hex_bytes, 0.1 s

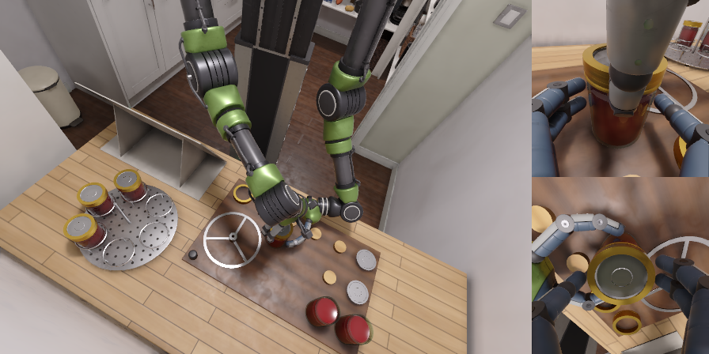R 153 690 280, 0 100 -1, -80 -1 -60, 77, tips 0 -47 145, 12 46 146, -12 46 147. L 160 736 286, -79 21 -58, -59 0 81, 76, tips 0 47 145, 12 -46 146, -12 -46 147. Base. Camera 800, 13 83 54, 99 -15 0

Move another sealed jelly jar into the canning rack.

7FF8007F480580E5C96368008008008008008008008008007FE7F980077780181C669800800800800800800800800800800800800
